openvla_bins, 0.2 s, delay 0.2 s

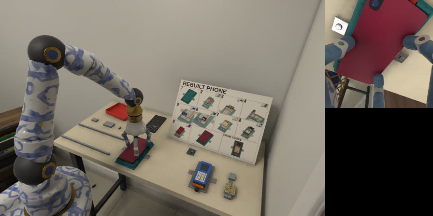R -114 176 916, -1 87 50, 90 22 -37, 78, tips 0 -47 146, 41 23 146, -41 23 146. Base. Camera 1479, 2 -86 -51

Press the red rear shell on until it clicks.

128 131 130 128 128 128 25 128 152 121 100 112 117 156 112 117 128 128 128
